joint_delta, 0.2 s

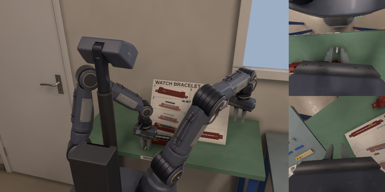R joints 32 8 7 77 -19 87 -1, 383 -473 180, 0 0 -100, 41 91 0, 23. L joints -60 31 -12 115 -9 50 48, 282 -40 14, 0 0 -100, 15 99 0, 23. Torso joints 483. Base. Camera -766 -379 887, 84 27 -47, 29 -96 -3

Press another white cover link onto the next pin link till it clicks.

L500500500498500502500477
